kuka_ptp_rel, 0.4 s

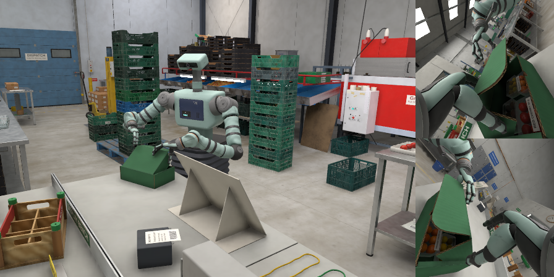R joints 31 46 -24 120 73 -63 13, 475 -118 181, 34 24 -91, 52 76 39, 69, tips 13 -1 104, 17 80 107, 4 81 105. L joints 23 29 -18 111 80 -64 -19, 478 79 135, 37 -34 -86, -32 82 -47, 81, tips 13 9 104, 17 -87 105, 4 -84 105. Torso joints 319. Base. Camera 1759 1187 655, -82 -52 -24, -54 84 1

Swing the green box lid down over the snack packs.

R: PTP_REL {A1 7.34, A2 -2.82, A3 -3.95, A4 4.89, A5 -5.15, A6 -19.95, A7 32.31}
R: GRIP(66.7)
R: SET_middle({middle_x 0.0, middle_y -4.2, middle_z 0.0})
L: GRIP(78.2)
